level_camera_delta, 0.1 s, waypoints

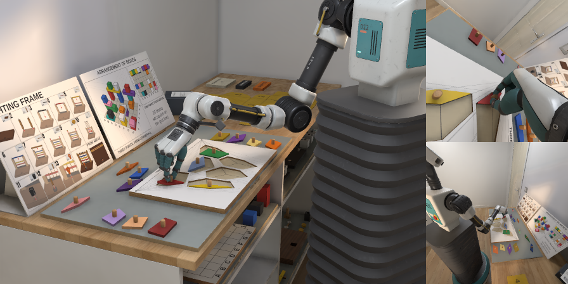R -121 654 1496, -14 99 0, -61 -9 -79, 1, tips 15 35 124, 16 57 125, 7 45 63, -10 42 56, -22 42 51. Base. Camera 1567, 0 34 94, 100 0 0

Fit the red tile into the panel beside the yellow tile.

R496505499498500486499t500507498i501493497m500499501r501499501l501500500 B500500500
